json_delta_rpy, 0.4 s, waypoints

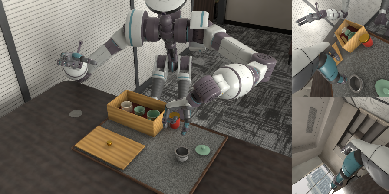R 706 -304 1149, 52 84 14, 75 -53 41, 119, tips 21 -14 152, 30 130 154, 6 130 155. L 830 140 922, 24 -12 -96, 40 92 -1, 45, tips 21 -13 153, 21 -103 155, 9 -55 92. Camera 1836 263 1760, -81 -19 -55, -21 98 -4

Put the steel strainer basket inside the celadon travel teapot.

{"right": {"position": {"x": 0.1, "y": 0.1, "z": 0.6}, "rotation": {"roll": 0.0, "pitch": -0.1, "yaw": 0.0}}, "left": {"position": {"x": 35.1, "y": 40.2, "z": -32.4}, "rotation": {"roll": 0.2, "pitch": -0.4, "yaw": 6.9}, "thumb": {"thumb_x": -0.1, "thumb_y": -0.1, "thumb_z": 0.0}, "index": {"index_x": 0.0, "index_y": -0.4, "index_z": 0.0}, "middle": {"middle_x": 0.0, "middle_y": 0.0, "middle_z": 0.1}}}
